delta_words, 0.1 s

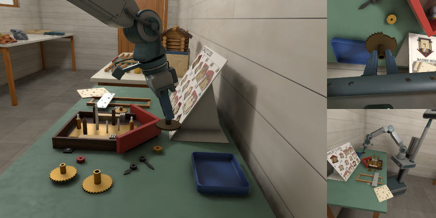R 24 231 599, 31 94 10, -27 -1 96, 15. Base. Camera 1186, 2 35 94, 100 -5 0

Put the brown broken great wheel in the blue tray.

R right 52 down 13 near 30 cw 4 close 15 B500500500
